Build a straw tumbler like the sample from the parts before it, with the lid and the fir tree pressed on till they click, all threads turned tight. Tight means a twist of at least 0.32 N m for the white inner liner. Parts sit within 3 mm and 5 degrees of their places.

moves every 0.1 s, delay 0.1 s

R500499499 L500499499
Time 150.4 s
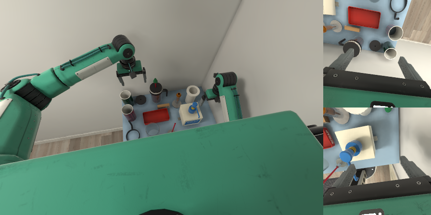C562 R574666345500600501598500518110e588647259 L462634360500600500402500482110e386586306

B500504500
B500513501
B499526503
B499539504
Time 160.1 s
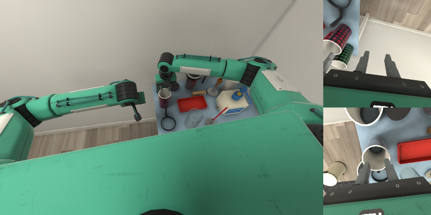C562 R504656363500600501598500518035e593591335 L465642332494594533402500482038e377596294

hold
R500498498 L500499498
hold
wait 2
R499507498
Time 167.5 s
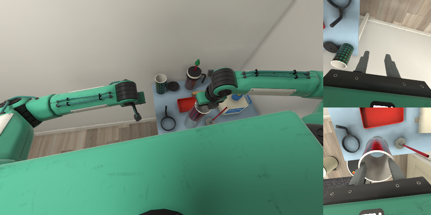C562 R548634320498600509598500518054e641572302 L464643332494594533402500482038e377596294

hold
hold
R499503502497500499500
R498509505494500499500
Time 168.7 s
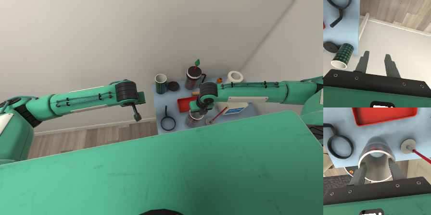C562 R548663323500600500598500518054e636583305 L464642332494594533402500482038e377596294

R500513499
R500507499
R499502499
L499500499
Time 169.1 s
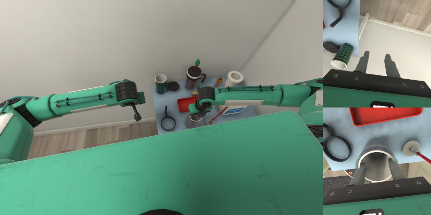C562 R548668323500600500598500518053e635586305 L464642332494594533402500482038e377596294

hold
hold
R499501499500500500490 L505503505499500500500
R499501499500500500490 L512509512497500499500
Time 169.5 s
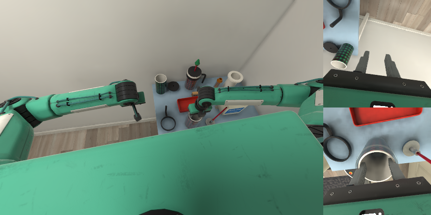C562 R548668323500600500598500518052e635586305 L464643332494594533402500482038e377596294

R499499499500500500492 L523515519494500499500e524504516
R500496499 L531519523492500498500e534505521
R500488499 L539520523490500498500
R500478499500500502500 L542521520488500498500
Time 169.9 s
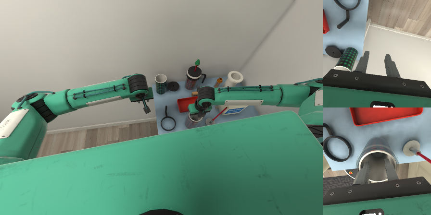C562 R548668323500600500598500518035e635586304 L475650341495597524402500481038e387598300

R496464499498500510500 L545520515488500497500
R493456498496500519500 L546520509489500497500
R488456498495500527500 L546519501491500498500
R484460500494501533500 L542518495492500498500e542508507
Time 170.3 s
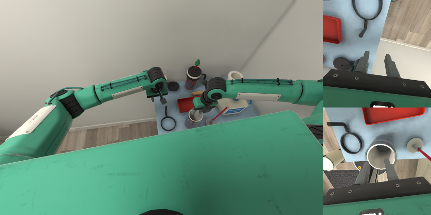C562 R546652323481598496596519518035e641578299 L495659347498600506402500481038e407603307

R481463504493501536500 L529517493
R479465509493500535500 L514515494499500499500
R477468513493500535500 L504509496
R476470517494501536500
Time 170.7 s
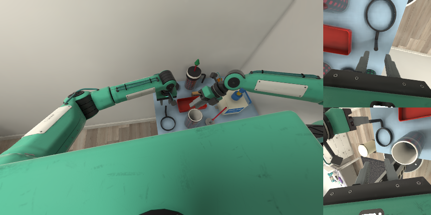C562 R538637326436576487575565514035e649568288 L505666345500600500402500481038e419607309

R478471518494501536500 L499499499
R478469517494501536500
R473470512494501534500
R469474506494500532500
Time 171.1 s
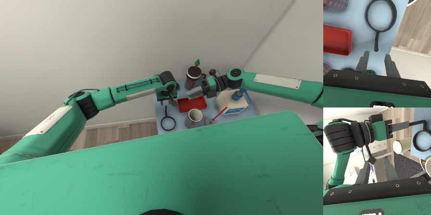C562 R527623334405528483527596505035e647577288 L505667344500600500402500481038e419607308

R471483500495500525500e483545502
R477491497497501517500e485540497
R487496496498501509500e491524497
Re496510499
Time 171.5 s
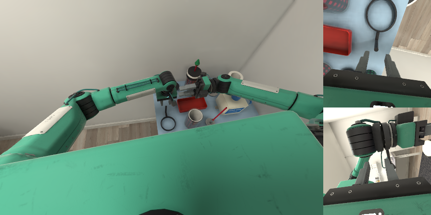C562 R518619334402501482501600500035e643589288 L505667344500600500402500481038e420607308

hold
hold
R499499499
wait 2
R498499498
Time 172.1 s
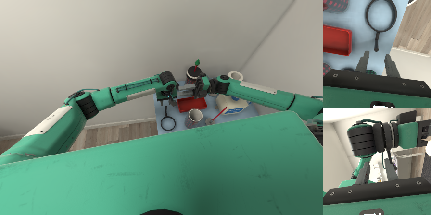C562 R518618334402500483500600500035e642592287 L505667344500600500402500481038e420607308

hold
hold
hold
R499499499501499500540 L500506498
R499499499501499500540 L501513497
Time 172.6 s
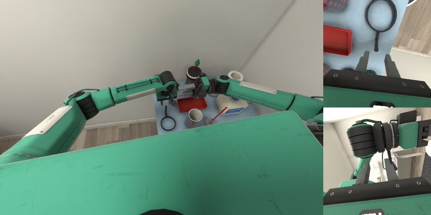C562 R518618334402500483500600500035e642592287 L505667344500600500402500481038e420607308

R499499499500500500540 L501519498
R500499498500500500540 L500523499
R500499498500500500500 L500525498
L500524498
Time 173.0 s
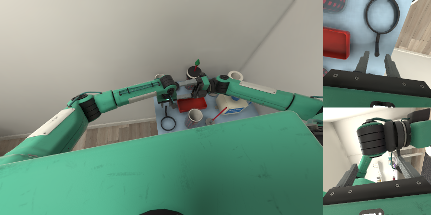C562 R518618334402500482500600500107e641592287 L506674344500600500402500481038e421610306

L499519499
L499514499
L499508499
hold
